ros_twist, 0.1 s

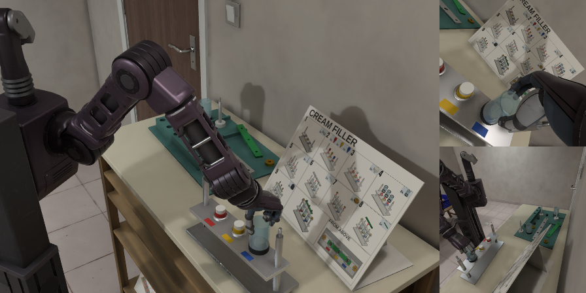R 132 -575 161, 1 -1 -100, 90 -44 1, 40, tips 12 11 105, 21 64 105, 5 63 105, -8 33 50, -18 33 45. Base. Camera -636 -858 862, 76 38 -52, 44 -90 -1

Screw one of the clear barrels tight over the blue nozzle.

twist: {linear: {x: -0.008, y: 0.007, z: -0.001}, angular: {x: 0.07, y: -0.03, z: -0.90}}
gripper: {position: 0.025}
thumb: {thumb_x: 0.000, thumb_y: 0.000, thumb_z: 0.000}
index: {index_x: 0.000, index_y: 0.000, index_z: 0.000}
middle: {middle_x: 0.000, middle_y: 0.000, middle_z: 0.000}
ring: {ring_x: 0.000, ring_y: 0.000, ring_z: 0.000}
little: {little_x: 0.000, little_y: 0.000, little_z: 0.000}
cmd_vel: {linear: {x: 0.000, y: 0.000}, angular: {z: 0.00}}
